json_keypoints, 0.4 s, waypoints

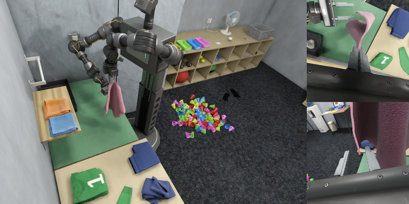R 326 12 1029, -1 96 -27, 100 1 0, 34. L 410 40 1249, 0 0 -100, 24 97 0, 3. Base. Camera 1062 803 2058, -61 -39 -69, -64 75 15
{"right": {"points": [327.0, -103.7, 1062.1, 298.6, 11.5, 1029.4, 352.9, 12.0, 1029.4]}, "left": {"points": [410.0, 39.6, 1369.5, 412.5, 51.1, 1249.5, 407.0, 29.3, 1249.4]}, "base": [0.0, 0.0, 0.000]}

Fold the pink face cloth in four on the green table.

{"right": {"points": [326.5, -92.2, 1060.7, 299.7, 23.0, 1027.9, 351.0, 23.5, 1027.8]}, "left": {"points": [410.1, 39.6, 1369.7, 412.3, 50.0, 1249.8, 407.3, 30.2, 1249.7]}}
